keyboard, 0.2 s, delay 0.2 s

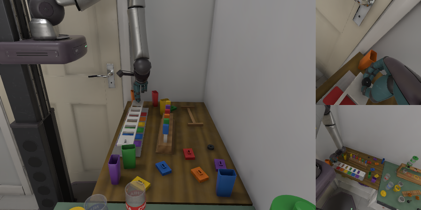R -103 424 995, 0 100 0, -19 0 98, 17, tips 15 30 124, 24 62 125, 7 63 125, -10 42 56, -22 42 51. Camera 493, 0 42 91, 100 -1 0

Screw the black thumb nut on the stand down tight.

> s1 e3 x15 thumb -1 -1 1
